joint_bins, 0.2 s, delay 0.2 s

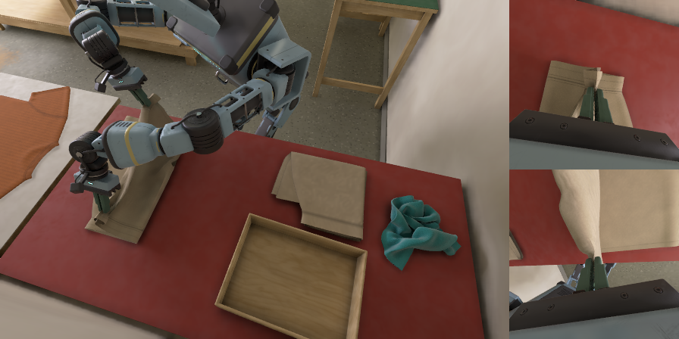R joints 136 28 -86 104 117 -83 47, 435 -33 179, -16 27 -95, 50 -81 -32, 4. L joints 130 12 -103 55 74 -79 76, 737 169 83, 39 27 -88, 52 -85 -3, 5. Torso joints 323. Base. Camera 616 724 833, -35 -39 -85, -74 68 0

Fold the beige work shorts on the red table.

118 138 130 125 129 129 112 0 126 123 127 120 127 127 125 0 128 128 128 128
